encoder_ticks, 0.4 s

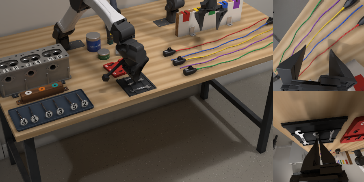R joints 15 40 74 62 60 -81, 483 -137 801, -6 50 -86, -99 -13 0, 5. L joints -10 -13 126 46 83 115, 379 296 888, 37 -5 -93, -78 -56 -28, 75. Camera 1861 -851 1883, -72 37 -59, 46 89 0
2218,2503,2887,2750,2728,1124,5,1934,1900,3477,2575,2997,3357,75

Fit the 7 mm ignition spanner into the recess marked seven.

2246,2327,3057,2728,2728,1160,0,1934,1900,3477,2575,2997,3357,75
